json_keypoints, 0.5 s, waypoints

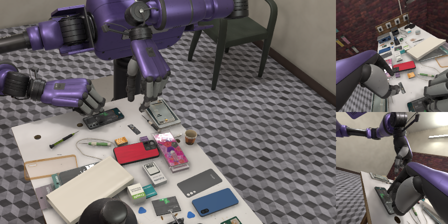R 591 -403 50, 17 59 -79, 47 65 59, 0, tips 37 77 141, 30 84 218, 11 76 130, -18 70 116, -39 68 105. L 702 -286 140, 3 -23 -97, -99 -17 1, 28, tips 26 -44 218, 27 -120 219, 11 -76 129, -17 -70 116, -38 -69 104. Camera 1810 -852 1126, -65 42 -64, 48 87 8
{"right": {"points": [570.7, -473.6, 145.3, 586.4, -409.5, 44.6, 595.9, -396.4, 56.4], "thumb": [36.7, 77.3, 140.6], "index": [30.4, 83.9, 218.0], "middle": [10.9, 76.1, 130.0], "ring": [-17.8, 70.4, 116.2], "little": [-39.1, 68.3, 105.0]}, "left": {"points": [698.2, -258.5, 256.5, 678.6, -289.7, 139.8, 725.7, -281.7, 139.5], "thumb": [26.0, -43.8, 218.0], "index": [26.8, -119.8, 219.4], "middle": [11.4, -75.6, 129.2], "ring": [-17.1, -69.9, 115.8], "little": [-37.6, -68.8, 104.4]}}

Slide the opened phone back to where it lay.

{"right": {"points": [571.6, -463.4, 121.7, 588.4, -399.3, 21.1, 597.9, -386.3, 33.0], "thumb": [36.6, 77.4, 140.7], "index": [30.0, 83.5, 218.2], "middle": [10.9, 76.4, 130.0], "ring": [-17.7, 70.1, 116.3], "little": [-39.0, 68.3, 104.9]}, "left": {"points": [686.9, -195.7, 296.3, 668.0, -239.9, 183.8, 714.5, -231.9, 182.8], "thumb": [26.1, -43.8, 218.1], "index": [26.7, -118.3, 219.2], "middle": [11.3, -75.9, 129.6], "ring": [-17.1, -70.0, 115.7], "little": [-37.3, -68.8, 104.6]}}
